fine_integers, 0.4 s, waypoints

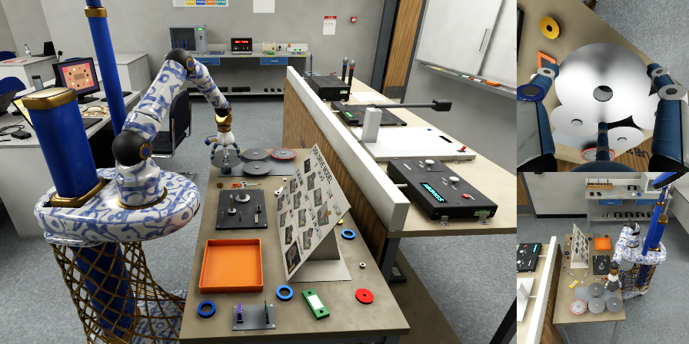R 222 484 877, 0 1 -100, -25 97 1, 133, tips 0 -75 148, 65 38 148, -63 37 149. Base. Camera 557 -789 1512, -12 87 -47, 99 14 0
22232,48351,87658,-3944,31116,102,13284,0,-7494,14771,6497,3798,14824,-6329,3651,14886,0,0,0

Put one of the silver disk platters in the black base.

28864,35433,93381,-3380,31185,44,11834,0,-6232,15012,4839,2766,15222,-4781,2757,15220,1,-3,0
